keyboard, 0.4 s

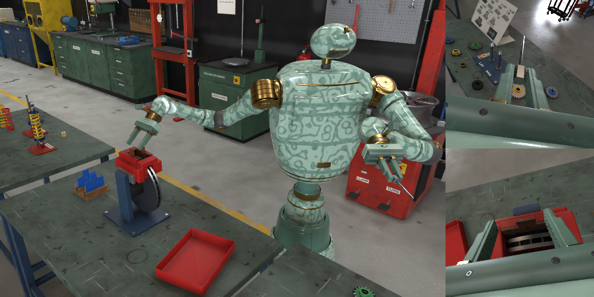R -366 607 1354, -51 64 -57, -74 0 67, 68. L 500 509 904, 2 32 -95, -100 0 -2, 18. Base. Camera 960, 0 42 91, 100 0 0

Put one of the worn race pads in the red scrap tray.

R> a13 f25 s5 x27 L> x17
